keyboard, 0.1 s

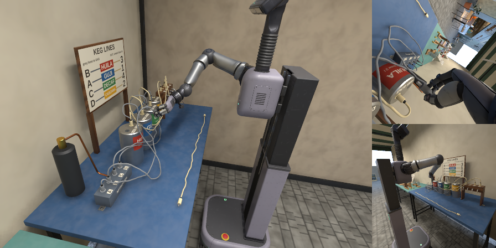R -130 447 918, -92 39 -7, 11 7 -99, 9, tips 11 27 105, 20 49 105, 5 47 106, -9 36 46. Base. Camera 726, 3 48 88, 100 -5 0

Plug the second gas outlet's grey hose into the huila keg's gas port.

> a17 r6 s9 e4 j1 x9
